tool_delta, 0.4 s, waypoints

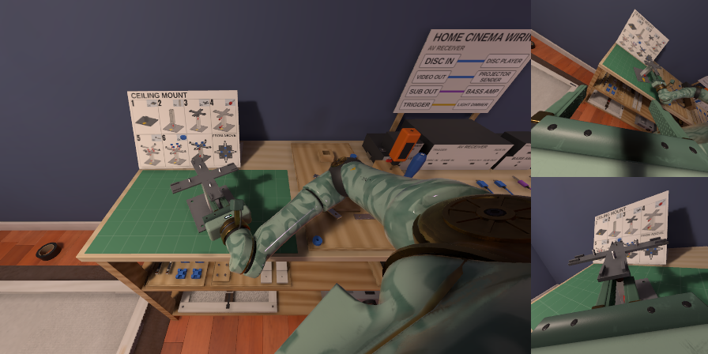R -145 421 377, -51 3 86, 86 0 51, 14. L -420 215 -150, 1 49 87, 93 -32 17, 110. Base. Head -40 43. Camera 532, 0 68 74, 100 0 0

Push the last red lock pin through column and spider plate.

R501500510500500500486 L500500500 B500500500
